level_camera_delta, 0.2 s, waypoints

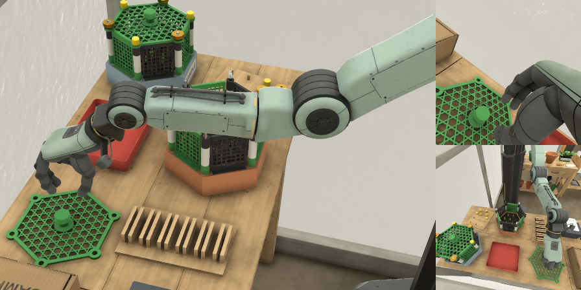R -279 945 924, -6 100 1, -97 -6 22, 41, tips 20 26 148, 31 86 150, 9 86 150, -13 49 80. Camera 1038, 2 67 75, 100 -3 0

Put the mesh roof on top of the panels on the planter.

R490489481500500500500t500500500m500500500r500500499
